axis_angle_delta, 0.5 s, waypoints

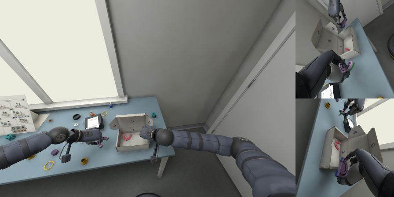R 450 -45 133, 35 -20 -92, 49 87 0, 42, tips 15 8 124, 15 85 126, 6 45 62, -10 43 56, -22 42 50. L 449 262 129, 16 6 -99, -35 94 0, 5, tips 15 -32 123, 16 -60 125, 7 -45 63, -10 -43 56, -22 -41 51. Base. Camera 136 -8 721, 76 -8 -65, -10 -99 0

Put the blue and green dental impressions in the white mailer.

right position: 4.8 6.9 -2.7; rotation: 0.00 -0.01 -1.00 19.3; gripper: 2.7; thumb: 0.2 1.0 0.0; index: 0.1 -1.1 0.0; middle: 0.0 0.0 0.0; ring: 0.0 -0.1 0.0; little: 0.0 0.0 0.0
left position: -0.1 -0.1 0.1; rotation: 0.54 -0.84 0.08 0.2; gripper: 0.0; thumb: 0.1 -1.0 -0.3; index: 0.1 0.9 -0.3; middle: 0.0 0.0 0.0; ring: 0.0 0.0 0.0; little: 0.0 0.0 0.0
base: 0.0 0.0 0.0
